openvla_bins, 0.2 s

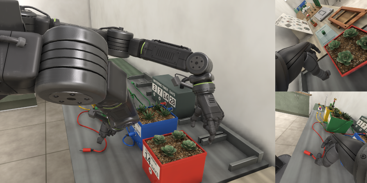R -130 160 719, -46 82 33, -3 -39 92, 11, tips 14 23 91, 15 56 91, 5 37 63, -8 34 55, -18 33 50. L 187 122 626, -13 89 43, -38 -45 81, 45, tips 13 0 101, 12 -79 102, 5 -36 63, -8 -34 55, -18 -33 50. Base. Camera 1300, 1 -92 -38

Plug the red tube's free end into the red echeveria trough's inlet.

126 133 130 128 128 128 37 128 128 128 128 128 128 128 128 128 128 128 128 128 128 128 128 128 128 128 128 128 141 128 128 128 128 128 128 128 128 128 128 128 128 128 128 128 128 128 128
